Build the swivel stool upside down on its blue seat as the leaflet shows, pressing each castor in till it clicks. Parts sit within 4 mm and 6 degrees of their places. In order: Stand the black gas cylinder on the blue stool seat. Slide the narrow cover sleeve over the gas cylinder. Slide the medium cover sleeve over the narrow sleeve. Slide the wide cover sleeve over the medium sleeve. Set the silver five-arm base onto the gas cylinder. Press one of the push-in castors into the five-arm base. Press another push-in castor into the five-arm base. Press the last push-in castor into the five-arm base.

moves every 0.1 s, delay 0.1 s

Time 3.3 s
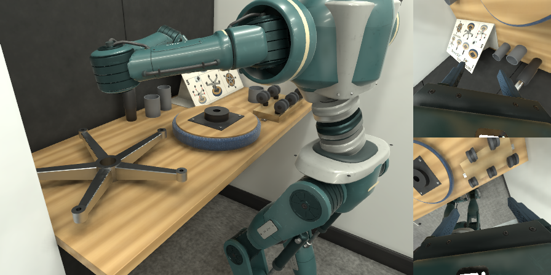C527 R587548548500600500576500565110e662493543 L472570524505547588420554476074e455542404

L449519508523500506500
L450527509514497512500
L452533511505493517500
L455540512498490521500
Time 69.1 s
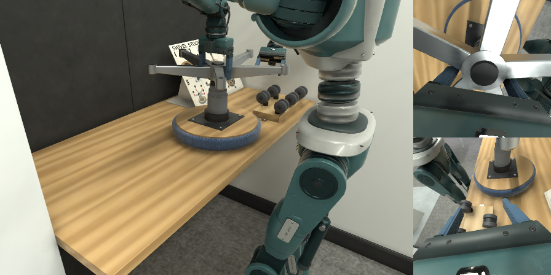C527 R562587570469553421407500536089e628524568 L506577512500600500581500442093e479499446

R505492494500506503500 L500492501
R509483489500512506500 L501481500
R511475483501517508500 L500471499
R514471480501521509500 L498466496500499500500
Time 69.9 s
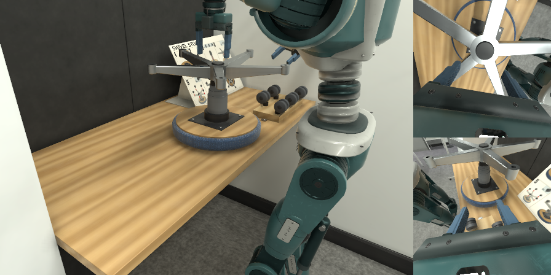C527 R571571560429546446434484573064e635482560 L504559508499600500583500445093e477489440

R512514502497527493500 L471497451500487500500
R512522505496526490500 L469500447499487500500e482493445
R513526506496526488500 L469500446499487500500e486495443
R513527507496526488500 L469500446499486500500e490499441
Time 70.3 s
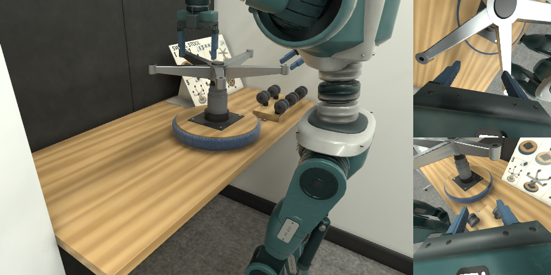C527 R578578560418554481473493596064e639477555 L491556485499600500593501463093e468485418

R513527508496526488500 L468501446499486500500e495502440
R514527508495526488500 L468501446499486500500e500503440
R515527507495526488500 L469500448500487500500
R513523506497523489500 L475500458500489500500
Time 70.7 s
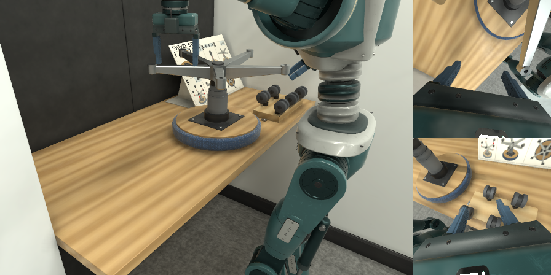C527 R584590564427568509513501599064e644480553 L477556461500600500599500484093e466485391

R511518504497518491500 L482501469499492500500
R510516503497516492500 L485501475499494500500
R510517503497517492500 L487500479499495500500
R511518504497518492500 L489500483499496500500
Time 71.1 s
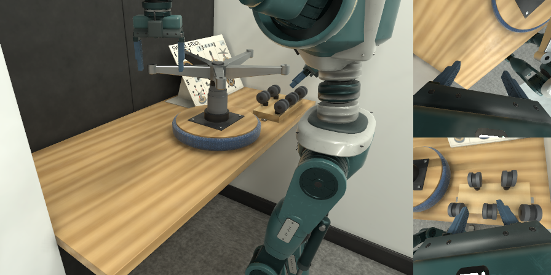C527 R589598565442578524541502591064e650486550 L469556447500600500600500496093e469489374

R511516504498515493500 L493500490499497500500
R508511503498510495500 L497500496
R504505502499506497500
R502502500
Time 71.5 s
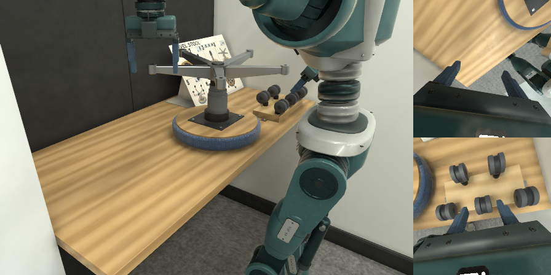C527 R593604567455584531558501582064e645489556 L467556443500600499600500499093e470490369

hold
hold
R499500501
R498503502
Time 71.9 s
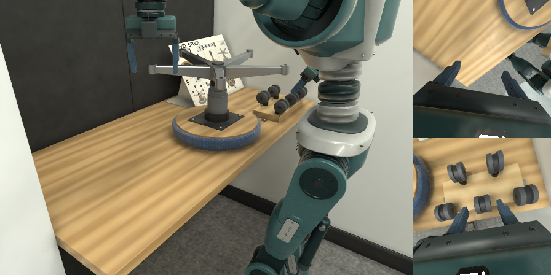C527 R593605566456584532559501581064e644489556 L467556443500600499600500499093e470490369

R496508503
R492515506
R489520508
R488522509500500499500
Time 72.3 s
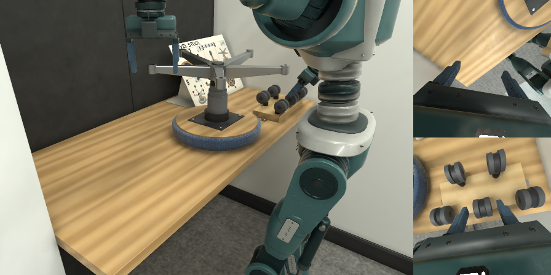C527 R591610568456584532559501581064e643493559 L467556443500600499600500499093e470490369

R488522509
R491516507
R495510504
R497505502
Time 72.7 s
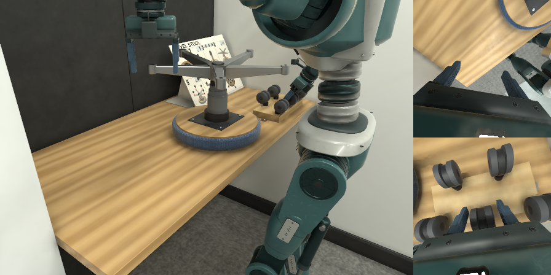C527 R586618572456584531559500581064e639502563 L467556443500600499600500499093e470490369

hold
hold
R501499500500500500461
hold
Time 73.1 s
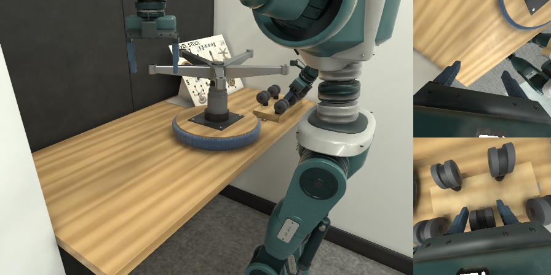C527 R585619572456584532559500581063e639504564 L467556443500600499600500499093e470490369

R500500500
hold
hold
hold
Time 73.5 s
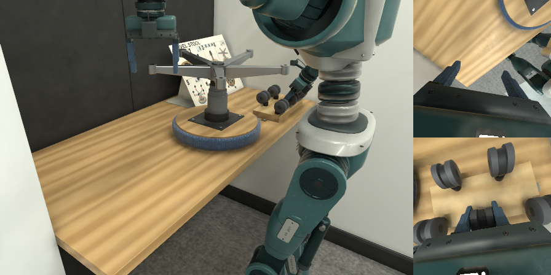C527 R586619572456584531559500581042e639504564 L467556443500600499600500499093e470490369

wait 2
R500496500
R500491500
R500483500
R500476499
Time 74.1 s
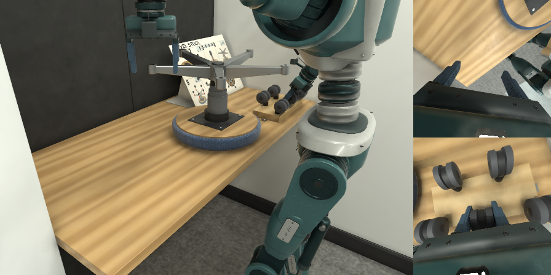C527 R586617572456584532559500581042e639502563 L467556443500600499600500499093e470490369

R499469498500498500500
R497464498500495500500
R491462497500490500500
R485462495500484500500e493462490
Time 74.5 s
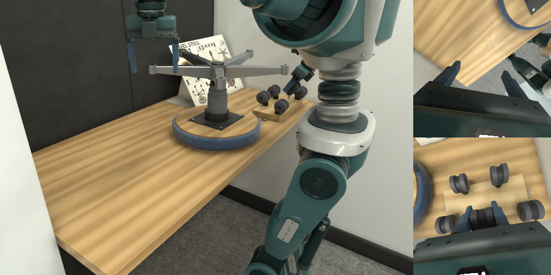C527 R585606572456584531557500582042e642490558 L467556443500600499600500499093e470490369

R478461494500478500500e487461491
R473461492500473499500e492468488
R472461491500471499500e503479484
R472460492500471500500e511489483
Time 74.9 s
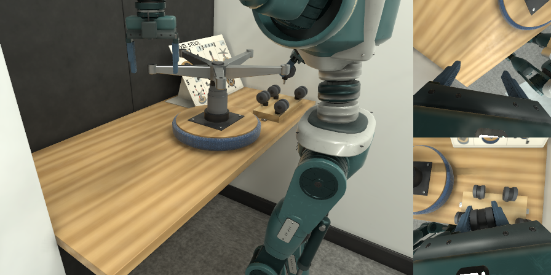C527 R576586568449585514526499597042e638473553 L467556443500600499600500499093e470490369

R472459492500472500500e513497486
R471457492500473499500
R470455492500474499500
R469455491500475499500
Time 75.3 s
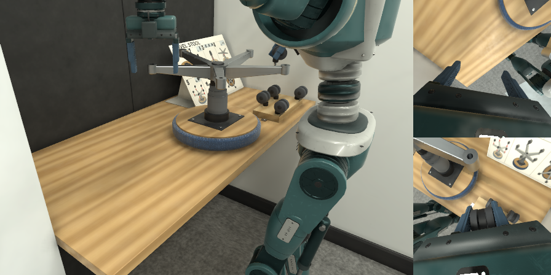C527 R563567564449586492483499598042e642470548 L467556443500600499600500499093e470490369

R469456491500476500500
R469459492499476500500e489516520
R471471493499476499500e481521527
R473486493500477499500e477529531
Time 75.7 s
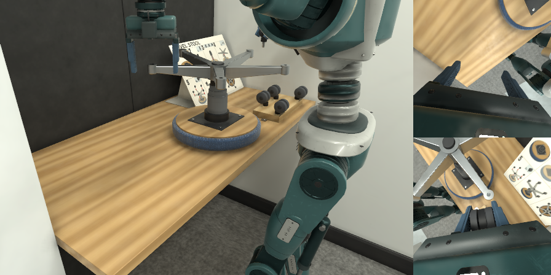C527 R550548561457586474447499585042e640475553 L467556443500600499600500499093e470490369

R478499494500479500500e478530528
R483508495500483500500
R489510497500489500500
R494507498500494501500
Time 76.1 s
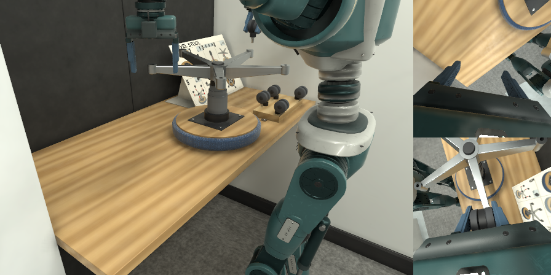C527 R541545558468587462424500566042e630487565 L467556443500600499600500499093e470490369

R497502498500497501500
R499500499
hold
hold
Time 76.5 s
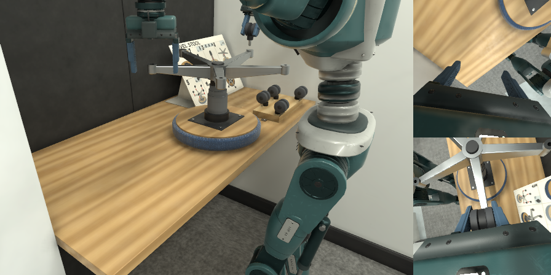C527 R538548557471587459419500559042e627488566 L467556443500600499600500499093e470490369

R501502501
R502504503
R502505504
R502505503501499500500
R501506502
